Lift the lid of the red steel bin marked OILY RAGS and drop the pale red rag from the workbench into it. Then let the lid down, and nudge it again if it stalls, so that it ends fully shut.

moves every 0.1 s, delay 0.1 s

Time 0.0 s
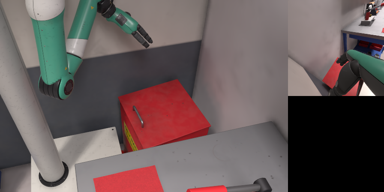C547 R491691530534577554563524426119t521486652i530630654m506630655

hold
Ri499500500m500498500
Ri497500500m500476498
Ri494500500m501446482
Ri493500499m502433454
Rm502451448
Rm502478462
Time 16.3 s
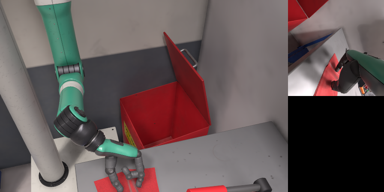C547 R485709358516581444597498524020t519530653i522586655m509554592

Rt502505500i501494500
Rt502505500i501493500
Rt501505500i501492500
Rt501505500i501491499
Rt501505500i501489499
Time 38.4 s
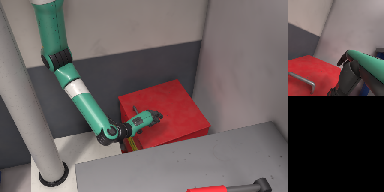C547 R504767464535584541581450532073t522494654i521621655m509554593

R495470499
R497481499
hold
hold
hold
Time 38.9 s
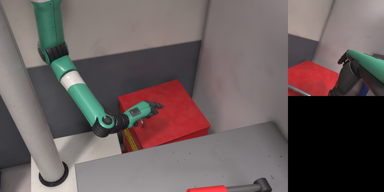C547 R502756463535584542581450532084t521487652i521629653m509554593

hold
hold
hold
hold
hold
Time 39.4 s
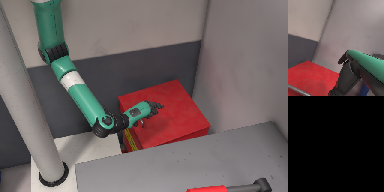C547 R502756463535584542580450532084t521487652i521629653m509554593

hold
hold
hold
hold
hold
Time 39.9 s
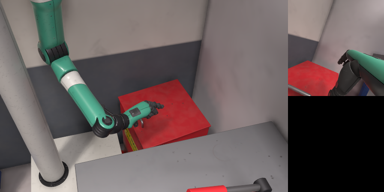C547 R502756463535584542580450532084t521487652i521629653m509554593

done
